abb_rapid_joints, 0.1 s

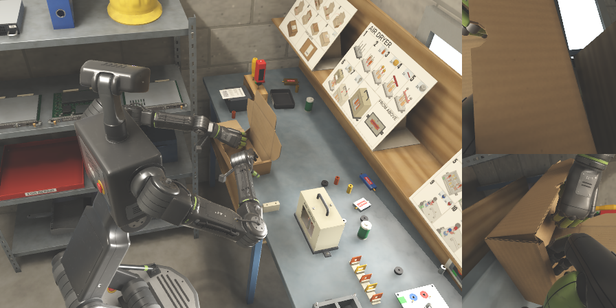R joints 53 28 -68 100 33 -54 -20, 545 -27 902, 59 -17 -79, 22 97 -4, 63, tips 15 11 125, 21 89 125, 4 89 125, -12 86 122, -27 83 111. L joints 40 39 -57 89 33 -27 -38, 617 165 868, 76 18 -63, -28 96 -5, 0, tips 7 -38 123, 20 -51 124, 5 -52 125, -12 -52 122, -30 -52 110. Torso joints 455. Base. Camera -280 -985 2121, 44 60 -67, 83 -56 4
T_ROB_R: MoveAbsJ [52.6,28.1,-68.2,100.0,33.3,-53.8,-20.4], vmax, fine, tool0;
T_ROB_R: g_MoveTo 62.9;
T_ROB_R: Set_thumb [15.4,11.0,125.0];
T_ROB_R: Set_index [21.1,88.9,125.2];
T_ROB_R: Set_middle [4.1,89.0,125.5];
T_ROB_R: Set_ring [-12.1,85.5,121.5];
T_ROB_R: Set_little [-26.7,82.6,110.9];
T_ROB_L: MoveAbsJ [40.4,38.9,-56.6,88.8,33.1,-26.9,-38.3], vmax, fine, tool0;
T_ROB_L: g_MoveTo 0.0;
T_ROB_L: Set_thumb [7.3,-38.3,123.2];
T_ROB_L: Set_index [19.8,-50.6,124.2];
T_ROB_L: Set_middle [4.8,-51.7,124.7];
T_ROB_L: Set_ring [-12.4,-52.2,121.8];
T_ROB_L: Set_little [-29.5,-52.4,110.1];
Set_torso [455.0];
Set_base [0.0,0.0,0.0];

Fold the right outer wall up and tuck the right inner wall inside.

T_ROB_R: MoveAbsJ [52.3,28.0,-68.4,99.4,32.7,-53.6,-20.4], vmax, fine, tool0;
T_ROB_R: g_MoveTo 60.8;
T_ROB_R: Set_thumb [15.4,10.9,125.0];
T_ROB_R: Set_index [21.2,84.5,125.6];
T_ROB_R: Set_middle [4.1,88.8,125.4];
T_ROB_R: Set_little [-27.6,86.5,109.2];
T_ROB_L: MoveAbsJ [40.3,38.6,-57.5,87.3,34.0,-26.8,-38.6], vmax, fine, tool0;
T_ROB_L: Set_thumb [16.4,-57.7,116.3];
T_ROB_L: Set_index [19.8,-43.9,121.2];
T_ROB_L: Set_middle [4.9,-47.7,122.7];
T_ROB_L: Set_ring [-11.5,-48.7,120.0];
T_ROB_L: Set_little [-28.5,-50.3,109.4];
Set_base [0.0,0.1,0.0];
